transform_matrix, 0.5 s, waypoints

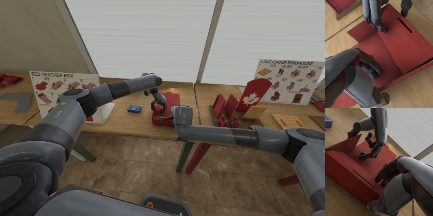R 533 29 51, 8 1 -100, 98 19 8, 43, tips 17 16 124, 26 76 125, 6 76 125, -13 40 67. L 621 153 26, -14 28 -95, -17 94 30, 44, tips 17 -17 123, 26 -79 124, 6 -76 124, -13 -40 67. Base. Head 11 46. Camera 125 16 564, 69 14 -71, 20 -98 0
right matrix: -0.187 0.979 0.080 0.533 0.982 0.187 0.009 0.029 -0.006 0.080 -0.997 0.051; gripper: 0.043; thumb: 0.017 0.016 0.124; index: 0.026 0.076 0.125; middle: 0.006 0.076 0.125; ring: -0.013 0.040 0.067
left matrix: -0.976 -0.166 -0.143 0.621 -0.201 0.940 0.277 0.153 0.088 0.299 -0.950 0.026; gripper: 0.044; thumb: 0.017 -0.017 0.123; index: 0.026 -0.079 0.124; middle: 0.006 -0.076 0.124; ring: -0.013 -0.040 0.067
base: 0.000 0.000 0.000
head: 0.200 0.799

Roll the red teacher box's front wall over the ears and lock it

right matrix: -0.146 0.989 0.005 0.537 0.989 0.146 -0.003 0.029 -0.004 0.004 -1.000 0.047; gripper: 0.038; thumb: 0.017 0.019 0.124; index: 0.026 0.075 0.125; middle: 0.006 0.075 0.124
left matrix: -0.975 -0.159 -0.157 0.620 -0.199 0.938 0.285 0.152 0.102 0.309 -0.946 0.015; gripper: 0.056; index: 0.026 -0.084 0.125; middle: 0.006 -0.094 0.127; ring: -0.013 -0.040 0.066
